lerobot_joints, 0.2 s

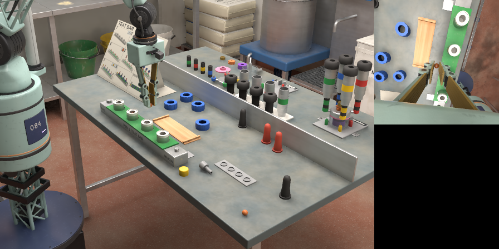R joints -14 28 128 -2 22 43, 602 141 132, 3 0 -100, -45 -89 -1, 17. Torso joints 123. Base. Camera 1433 -1360 939, -36 80 -47, 91 41 0
{"j1.pos": -14.2, "j2.pos": 28.3, "j3.pos": 128.0, "j4.pos": -1.6, "j5.pos": 21.9, "j6.pos": 42.7, "grip.pos": 9, "t1.pos": 123.4, "forward.pos": 0.0, "left.pos": 0.0, "turn_left.pos": 0.0}

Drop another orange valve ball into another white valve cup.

{"j1.pos": -16.6, "j2.pos": 25.2, "j3.pos": 133.8, "j4.pos": 0.5, "j5.pos": 20.8, "j6.pos": 40.7, "grip.pos": 8, "t1.pos": 123.4, "forward.pos": 0.0, "left.pos": 0.1, "turn_left.pos": 0.0}
